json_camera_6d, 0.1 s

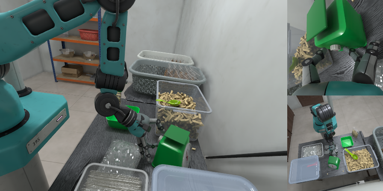R 54 153 533, 75 57 34, -49 82 -29, 39, tips 0 -28 121, 19 83 111, 0 26 123, -19 86 109. Camera 1216, 10 -88 -46
{"arm": {"position": [0.054, 0.153, 0.533], "rotation": [0.446, -0.051, -0.894, -0.492, 0.820, -0.292], "gripper": 0.039, "thumb": [0.000, -0.028, 0.121], "index": [0.019, 0.083, 0.111], "middle": [0.000, 0.026, 0.123], "ring": [-0.019, 0.086, 0.109]}}

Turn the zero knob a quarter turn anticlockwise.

{"arm": {"position": [0.054, 0.153, 0.533], "rotation": [0.446, -0.051, -0.893, -0.492, 0.820, -0.293], "gripper": 0.029, "thumb": [0.000, -0.023, 0.121], "index": [0.019, 0.086, 0.108], "middle": [0.000, 0.021, 0.123], "ring": [-0.019, 0.087, 0.108]}}
